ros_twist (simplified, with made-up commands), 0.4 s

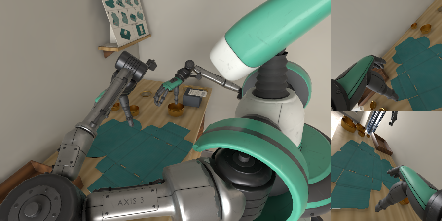R 513 -252 146, 10 23 -97, 35 90 25, 96, tips 15 -12 123, 21 106 124, 4 106 125, -13 107 122, -28 104 102. L 460 125 285, 0 0 -100, -100 0 0, 96, tips 15 12 123, 20 -106 124, 4 -94 125, -12 -101 122, -28 -103 103. Base. Camera 37 463 628, 48 -70 -52, -83 -56 -1

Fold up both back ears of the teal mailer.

right_twist: {linear: {x: 0.000, y: 0.000, z: 0.000}, angular: {x: 0.00, y: 0.00, z: 0.00}}
right_gripper: {position: 0.096}
right_thumb: {thumb_x: 0.000, thumb_y: 0.000, thumb_z: 0.000}
right_index: {index_x: 0.000, index_y: 0.000, index_z: 0.000}
right_middle: {middle_x: 0.000, middle_y: 0.000, middle_z: 0.000}
right_ring: {ring_x: 0.000, ring_y: 0.000, ring_z: 0.000}
right_little: {little_x: 0.000, little_y: 0.000, little_z: 0.000}
left_twist: {linear: {x: 0.000, y: 0.000, z: 0.000}, angular: {x: 0.00, y: 0.00, z: 0.00}}
left_gripper: {position: 0.072}
left_thumb: {thumb_x: 0.000, thumb_y: 0.000, thumb_z: 0.000}
left_index: {index_x: -0.005, index_y: 0.000, index_z: 0.000}
left_middle: {middle_x: 0.006, middle_y: 0.074, middle_z: -0.103}
left_ring: {ring_x: 0.006, ring_y: 0.117, ring_z: -0.136}
left_little: {little_x: 0.017, little_y: 0.146, little_z: -0.108}
cmd_vel: {linear: {x: 0.000, y: 0.000}, angular: {z: 0.000}}
